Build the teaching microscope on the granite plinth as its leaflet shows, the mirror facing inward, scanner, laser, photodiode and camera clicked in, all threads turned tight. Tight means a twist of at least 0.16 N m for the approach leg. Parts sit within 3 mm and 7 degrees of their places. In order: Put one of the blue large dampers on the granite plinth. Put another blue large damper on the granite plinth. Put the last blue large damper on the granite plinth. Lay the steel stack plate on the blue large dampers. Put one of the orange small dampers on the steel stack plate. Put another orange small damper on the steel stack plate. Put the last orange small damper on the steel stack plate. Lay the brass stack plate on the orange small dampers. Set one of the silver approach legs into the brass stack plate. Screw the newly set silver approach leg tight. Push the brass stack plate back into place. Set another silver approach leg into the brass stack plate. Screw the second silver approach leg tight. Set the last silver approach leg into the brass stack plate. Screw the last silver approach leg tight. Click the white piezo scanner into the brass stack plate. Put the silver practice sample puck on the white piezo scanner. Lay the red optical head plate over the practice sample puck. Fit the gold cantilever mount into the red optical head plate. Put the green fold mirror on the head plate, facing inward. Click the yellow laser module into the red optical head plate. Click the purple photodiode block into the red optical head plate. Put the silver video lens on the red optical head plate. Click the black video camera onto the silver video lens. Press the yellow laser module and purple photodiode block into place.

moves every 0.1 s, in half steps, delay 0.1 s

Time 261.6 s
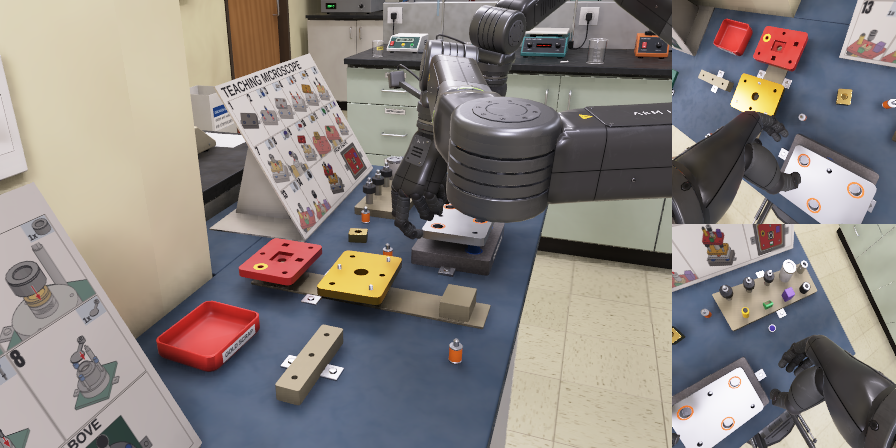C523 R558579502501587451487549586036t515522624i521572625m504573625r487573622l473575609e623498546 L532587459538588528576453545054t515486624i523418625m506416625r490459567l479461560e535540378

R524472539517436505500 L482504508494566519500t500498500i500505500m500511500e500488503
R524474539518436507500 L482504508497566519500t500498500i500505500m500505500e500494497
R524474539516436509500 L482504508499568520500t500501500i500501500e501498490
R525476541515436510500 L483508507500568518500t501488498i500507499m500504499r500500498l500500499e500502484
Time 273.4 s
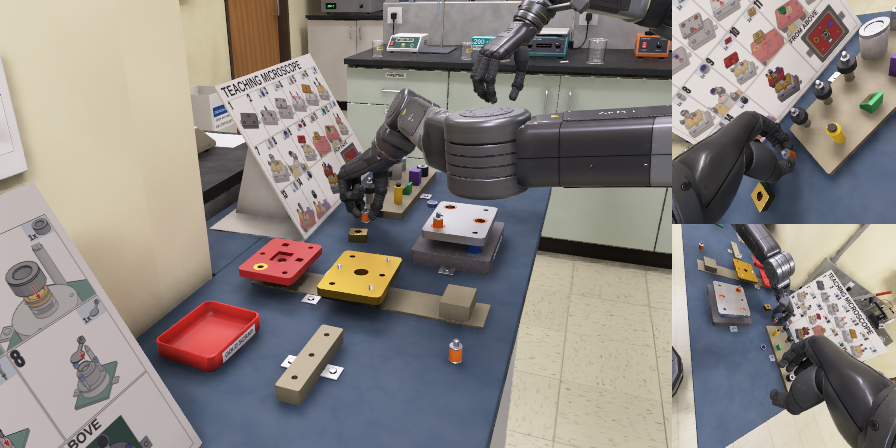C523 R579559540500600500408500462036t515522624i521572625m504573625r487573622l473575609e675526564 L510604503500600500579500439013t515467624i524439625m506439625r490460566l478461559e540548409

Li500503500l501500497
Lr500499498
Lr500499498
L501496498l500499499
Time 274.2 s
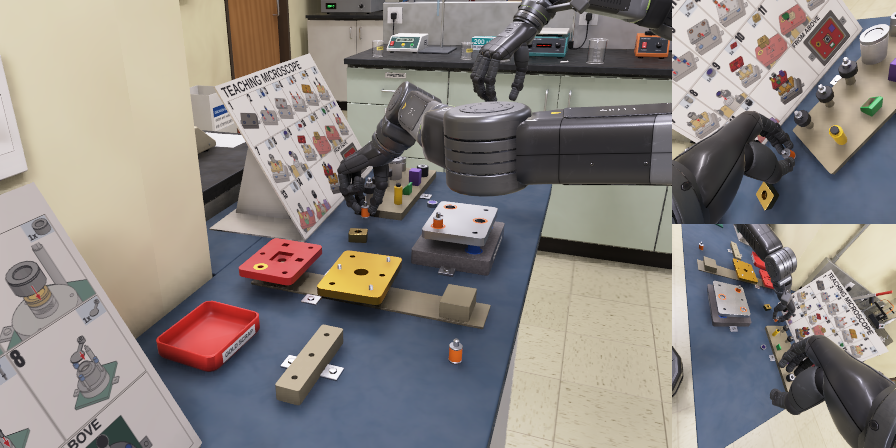C523 R579559540500600500408500462036t515522624i521572625m504573625r487573622l473575609e675526564 L510600503500600500579500439010t515466624i524441625m506440625r491459562l479460555e540547409

L553446472e490466472
L571452461e489470464
L582466455e489480464
L587474452e492484467
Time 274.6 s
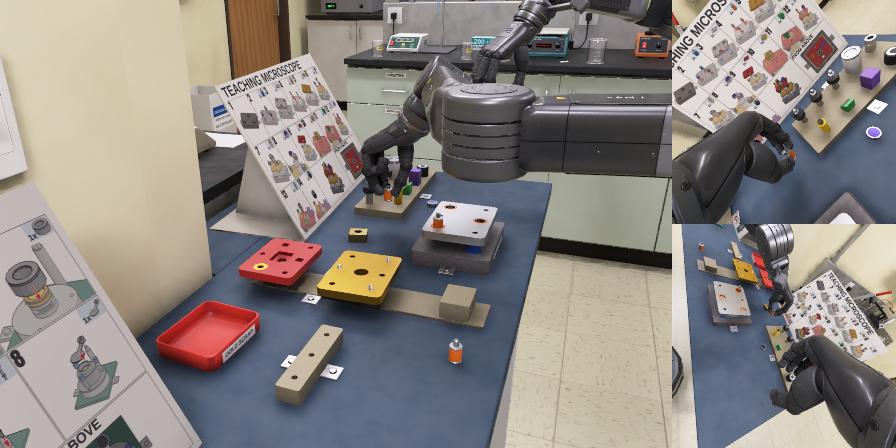C523 R579559540500600500408500462036t515522624i521572625m504573625r487573622l473575609e675526564 L522590497500600500579500439010t515466624i524441625m506440625r491459562l479460555e537541402

L588484454e494490473
L582484458e498490485
L566494464e498496487
L548498473e500498494
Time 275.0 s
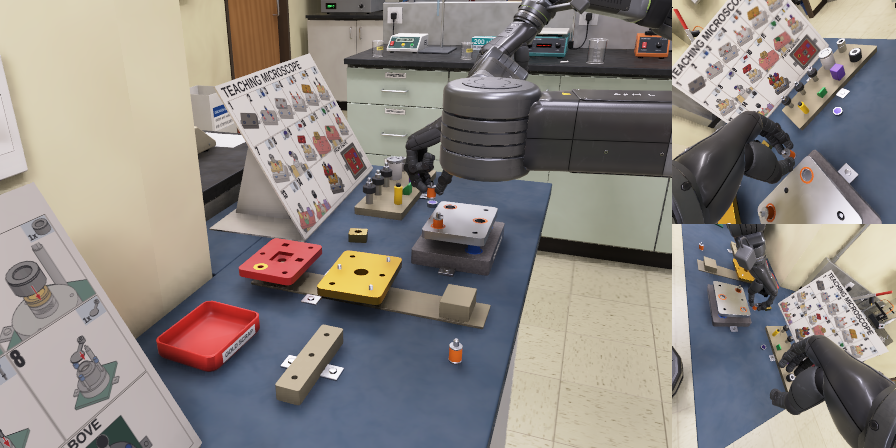C523 R579559540500600500408500462036t515522624i521572625m504573625r487573622l473575609e675526564 L540587488500600500579501439010t515466624i524441625m506440625r491459562l479460555e536538396

L530508484e498502496
L516510490
L508506494
hold
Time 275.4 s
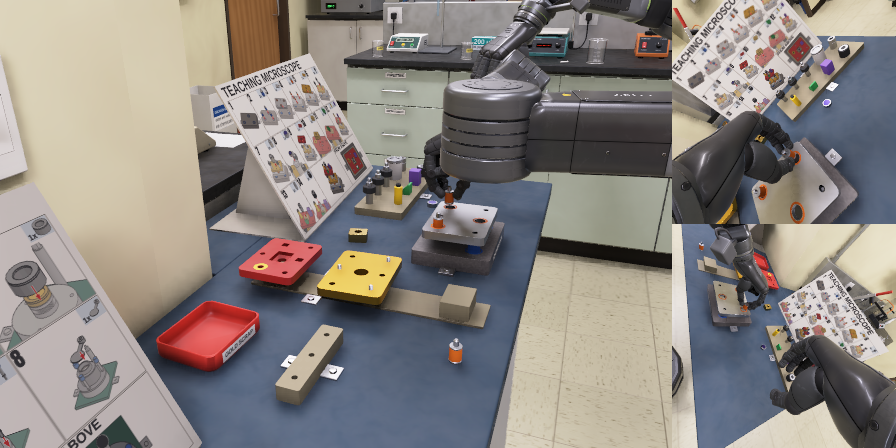C523 R579559540500600500408500462036t515522624i521572625m504573625r487573622l473575609e675526564 L545588485500600500579500439010t515466624i524441625m506440625r491459562l479460555e536538395

hold
hold
L501502498503500500500
L501506498504500498500
L501508496504500498500
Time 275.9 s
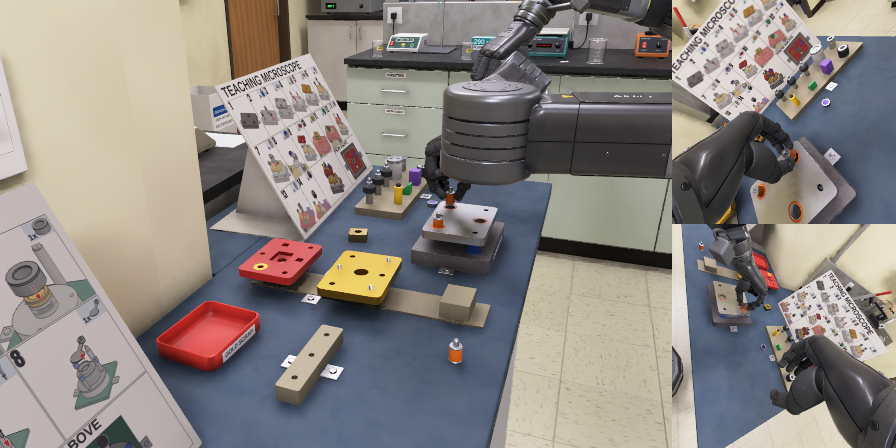C523 R579559540500600500408500462036t515522624i521572625m504573625r487573622l473575609e675526564 L545589485500600501579500439010t515466624i524441625m506440625r491459562l479460555e536539395

L501506496
L501504498
L501504498
L501506498
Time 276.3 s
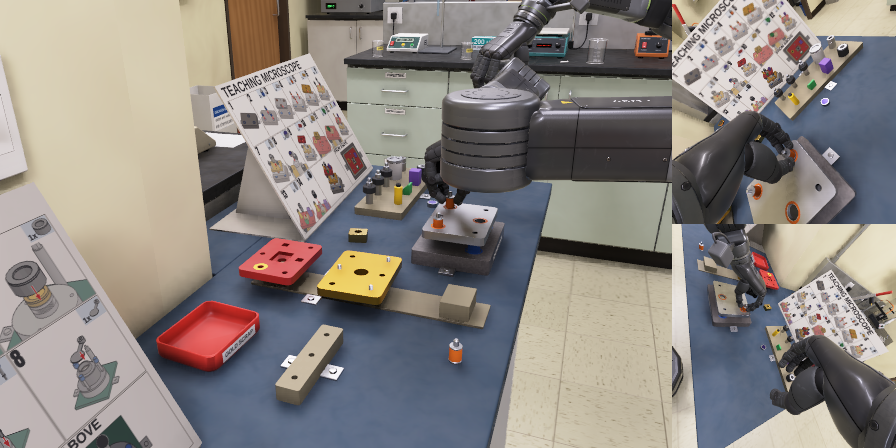C523 R579559540500600500408500462036t515522624i521572625m504573625r487573622l473575609e675526564 L545591485501600502579501439010t515466624i524441625m506440625r491459562l479460555e536540394

L500506497m500501500
L500504497
hold
hold
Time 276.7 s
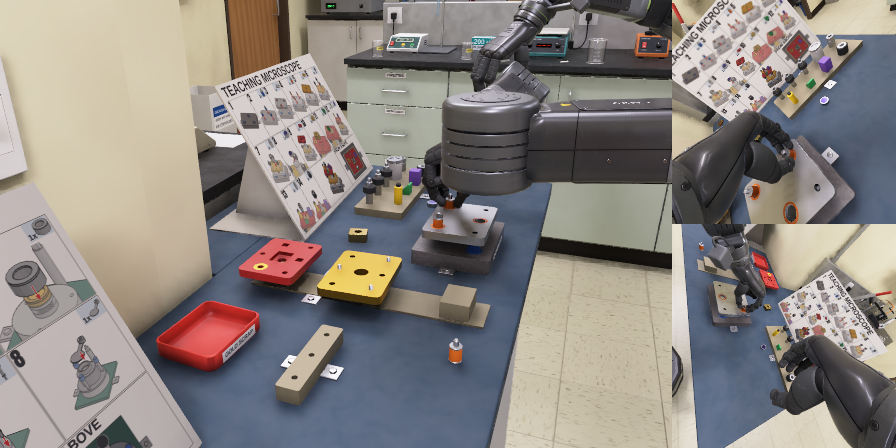C523 R579559540500600500408500462036t515522624i521572625m504573625r487573622l473575609e675526564 L545592485501600502579501439010t515466624i524441625m506441625r491459562l479460555e536541394

Lt501498499
Lt501498500
L501498498500498500500t500499500
L501498498500496500500t500501500i500499500m500499500
Lt500501500i500498500m500498500
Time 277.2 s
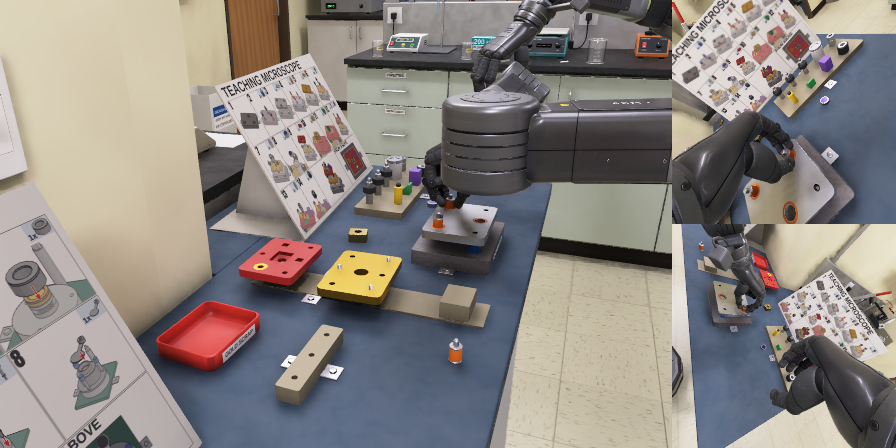C523 R579559540500600500408500462036t515522624i521572625m504573625r487573622l473575609e675526564 L545592485501600502580500439010t515466624i524441625m506441625r491459562l479460555e536541394

Lt500502500i500497500m500497500
Lt500503500i500497500m500497500
L501496496t500507500i500493500m500494500r500500501l500500501
L501476493t500510500i500492500m500493500r500500502l500500502
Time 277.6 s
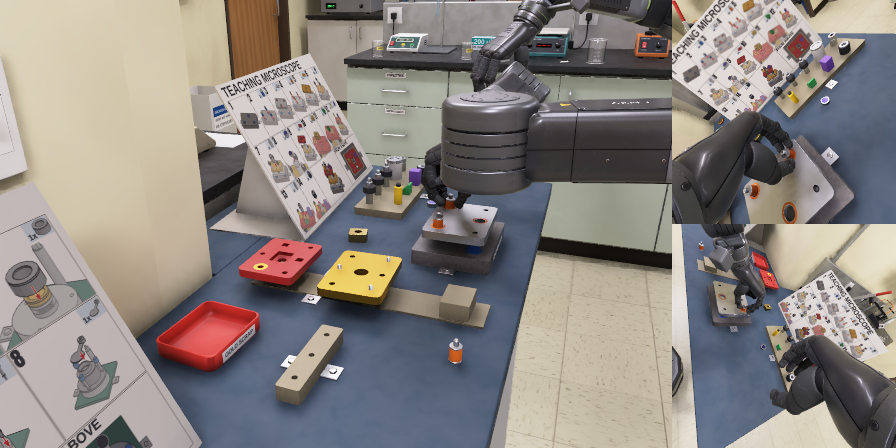C523 R579559540500600500408500462036t515522624i521572625m504573625r487573622l473575609e675526564 L545592485501600502580500440015t515468624i524438625m506438625r491459562l479460555e536541395

L499456486t500506500i500494500l500501503
L495448461r499500502
L490454430r499500502
L485470407l500500501e497480410
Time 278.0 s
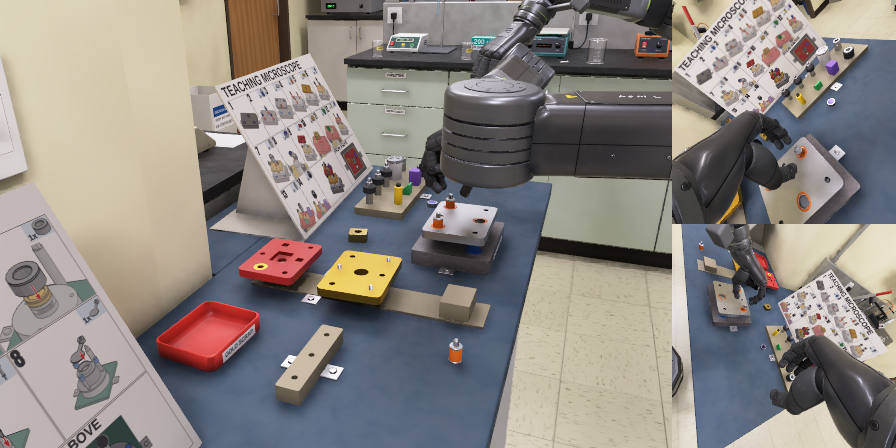C523 R579559540500600499408500462036t515522624i521572625m504573625r487573622l473575609e675526564 L545584480501600502580501440029t515476624i524431625m506431625r490459564l479461558e535538391

L483488398e501488395
L483502395r500501501
L483508398
L478510401497502500500
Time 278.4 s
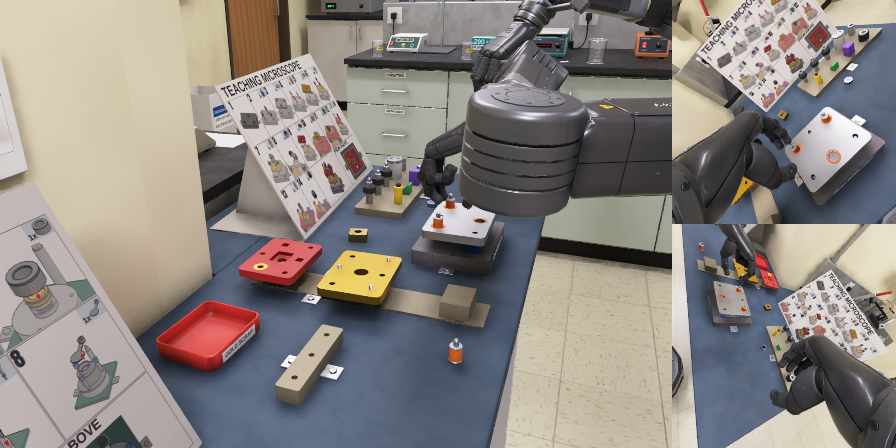C523 R579559540500600500408500462036t515522624i521572625m504573625r487573622l473575609e675526564 L541582458501600503580501440029t515476624i524431625m506431625r490460566l478461559e536536369

L471510403
L461510405e544504392
L454510407e551502399
L454510407e558504407
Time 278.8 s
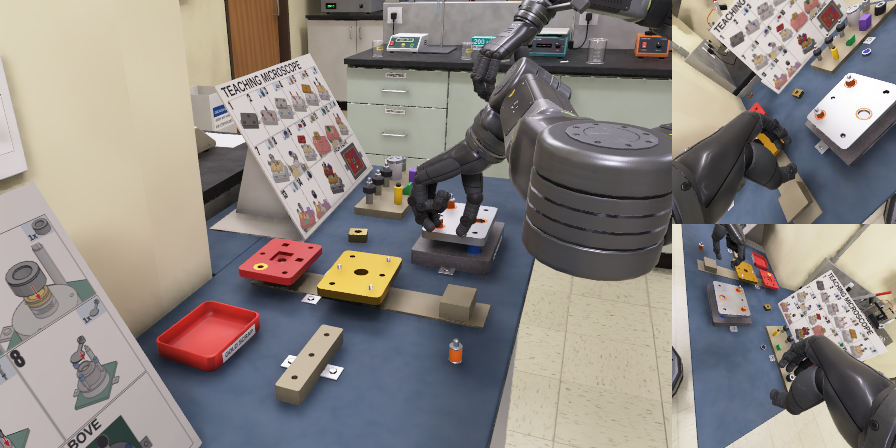C523 R579559540500600500408499462036t515522624i521572625m504573625r487573622l473575609e675526564 L534584438501600501580500439029t515476624i524431625m506431625r490460566l478461559e543538345

L462510403e565504411
L476510400
L490510399499502502500
L503512399
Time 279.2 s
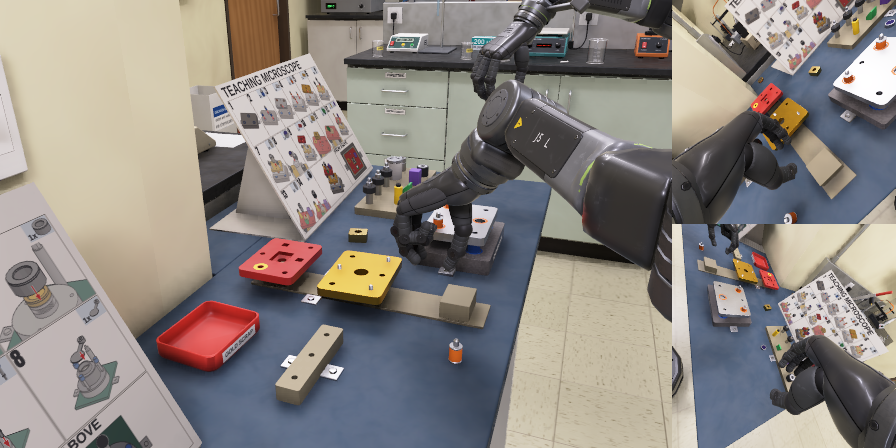C523 R579559540500600500408500462036t515522624i521572625m504573625r487573622l473575609e675526564 L527587417501600501579500439029t515476624i524431625m506431625r490460566l478461559e558539325

L512516401
L516524418
L514530441498500499500
L512532465
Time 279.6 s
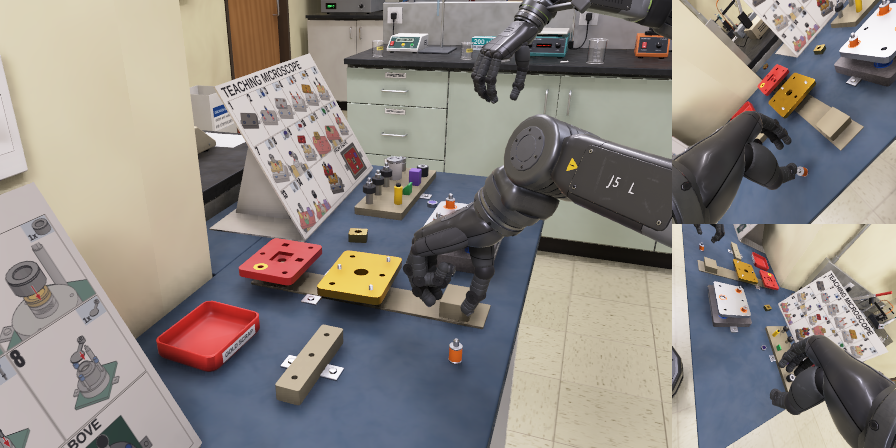C523 R579559540500600500408499462036t515522624i521572625m504573625r487573622l473575609e675526564 L530591398500600501579501439029t515476624i524431625m506431625r490460566l478461559e577539310

L508528485
L504516495
L500504500
hold
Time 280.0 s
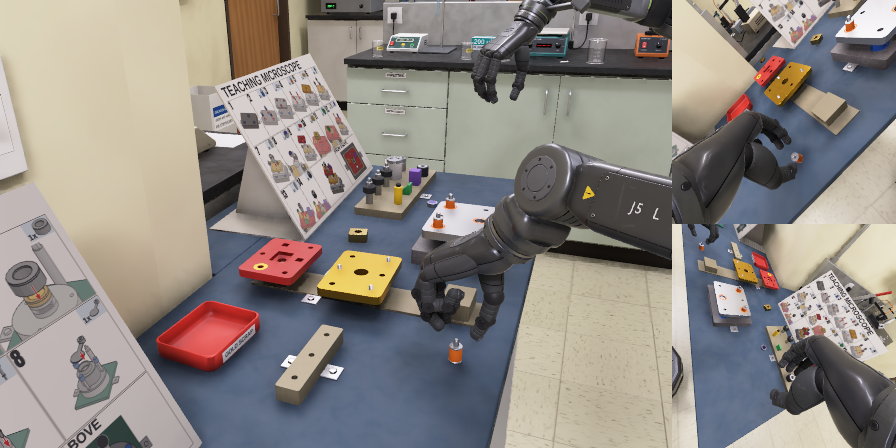C523 R579559540500600500408500462036t515522624i521572625m504573625r487573622l473575609e675526564 L531596395500600500579500439029t515476624i524431625m506431625r490460566l478461559e582539308

hold
hold
hold
L499500502
L497500503
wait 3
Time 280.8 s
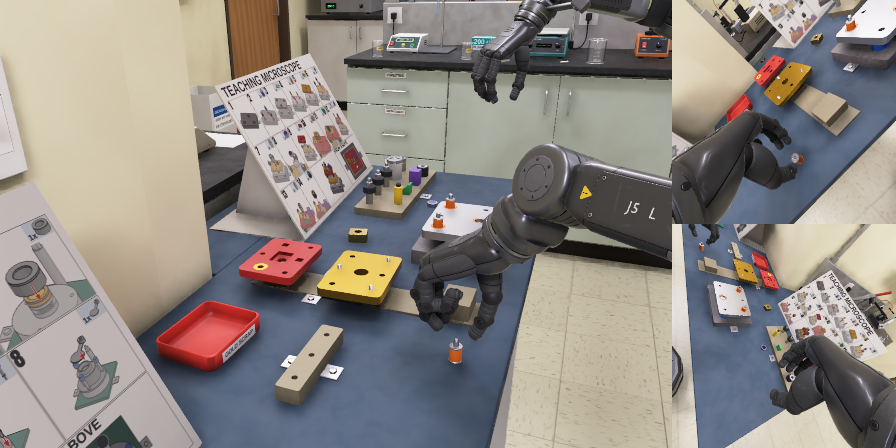C523 R579559540500600500408500462036t515522624i521572625m504573625r487573622l473575609e675526564 L531596395500600500579500439029t515476624i524431625m506431625r490460566l478461559e581540308

L498504499
L498512499499500502500
L498522499
L500530500
L500528500
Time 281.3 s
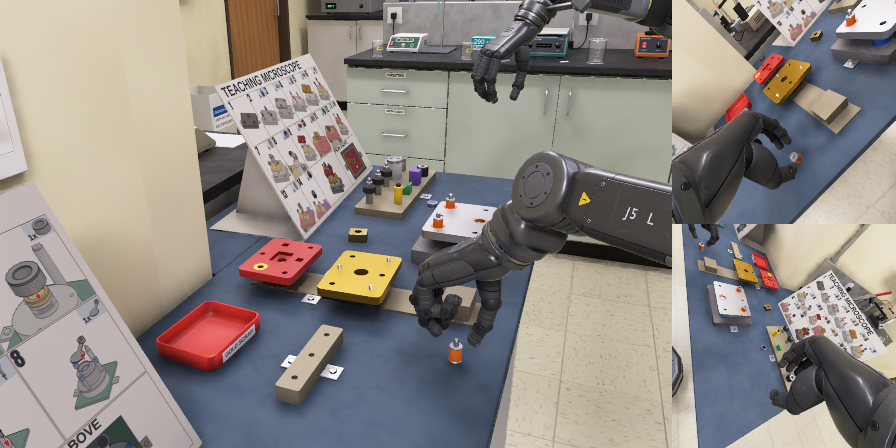C523 R579559540500600500408500462036t515522624i521572625m504573625r487573622l473575609e675526564 L531599395500600500579500439029t515476624i524431625m506431625r490460566l478461559e581540308

L500522500
hold
hold
hold
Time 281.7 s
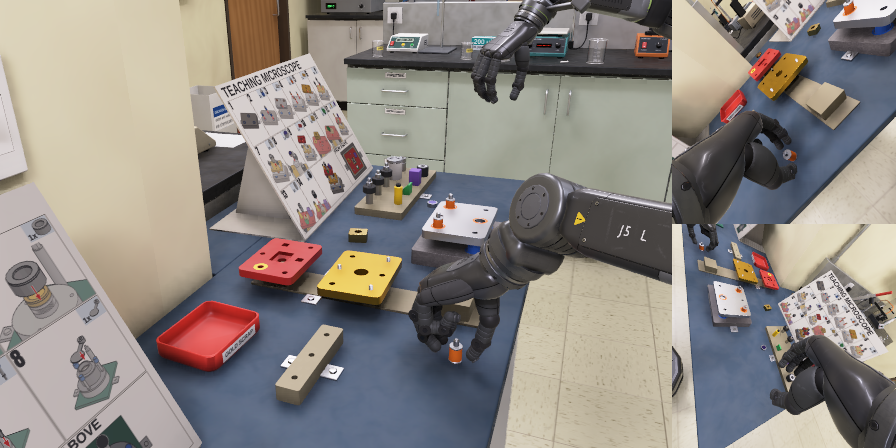C523 R579559540500600500408500462036t515522624i521572625m504573625r487573622l473575609e675526564 L531603395500600500579500439029t515476624i524431625m506431625r490460566l478461559e580540309

L500502500t500496500i500505500m500504500
Lt500490500i500511500m500510500
L500502500t500489500i500511500m500511500
Lt500499500i500501500m501500500
Lt500498499i500501499m500501499r500499498l501500499
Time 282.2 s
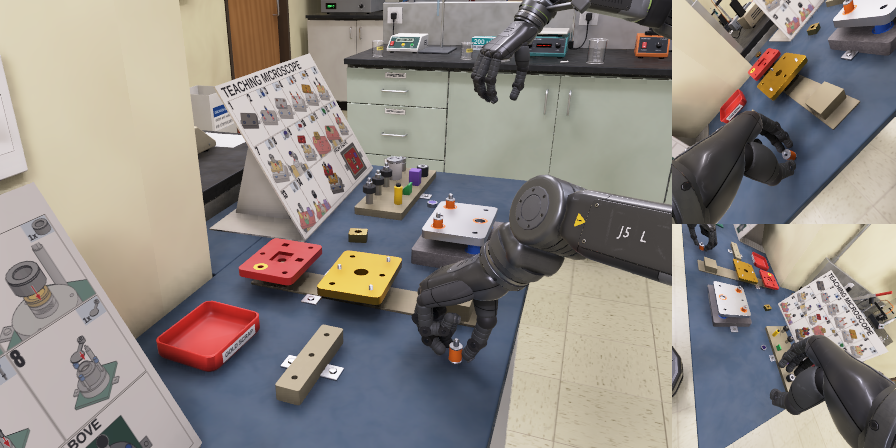C523 R579559540500600500408500462036t515522624i521572625m504573625r487573622l473575609e675526564 L531604395500600500579500439013t515468624i524440626m506439625r490460566l478461559e580540309

Lt500502500i500501500m500500501r500499500l501500501
Lt500497500i500504500m500504500r500500499l500500499
Lr500500499l500500499
Lr500500497l500500498
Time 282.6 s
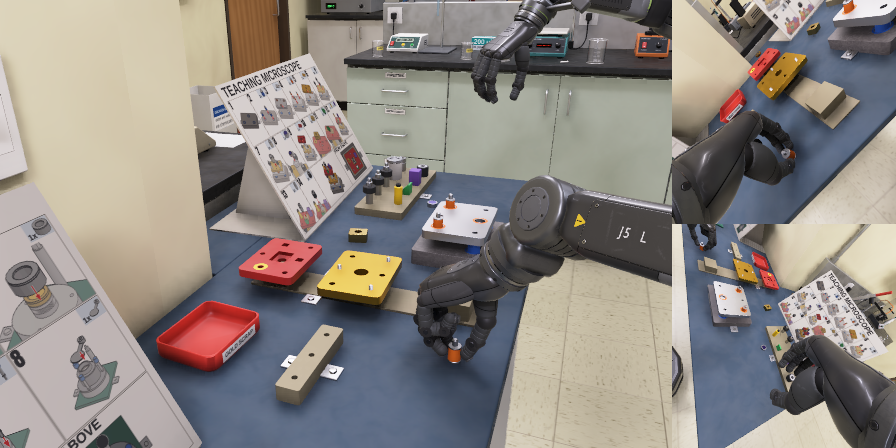C523 R579559540500600500408500462036t515522624i521572625m504573625r487573622l473575609e675526564 L531604395500600500579500439012t515468624i524441625m506440625r490459565l479461559e580540309

L500496500t500497499i499502499l500500498
L496486502m500502499
L491472508r500499499
L485460529l501500499
